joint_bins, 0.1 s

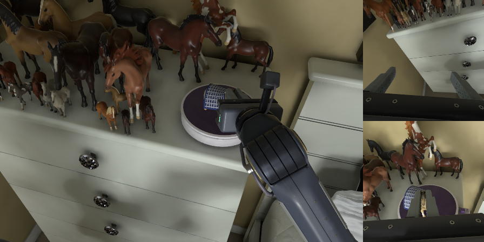R joints 41 49 128 90 83 -78 35, 517 -149 1386, 89 36 -29, 36 -93 -5, 9. L joints 90 -52 -19 112 50 93 71, 148 378 1293, 81 29 -50, 9 -92 -39, 110. Torso joints 522. Camera 18 -160 1790, 68 17 -71, 27 -96 3

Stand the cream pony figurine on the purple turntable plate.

126 130 124 125 126 131 125 16 128 128 128 128 128 128 128 255 128
